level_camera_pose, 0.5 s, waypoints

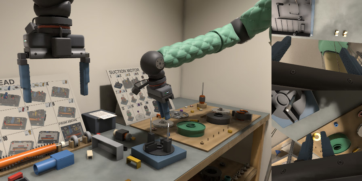R 115 257 861, 26 96 13, -42 -1 91, 19. L -164 98 488, 0 100 0, 79 0 62, 110. Base. Camera 1204, 0 18 98, 100 -1 0
R529564465526596513458499591019 L459525372500600500579500562110 B500500500

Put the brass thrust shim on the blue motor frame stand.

R520568444527594521438501579000
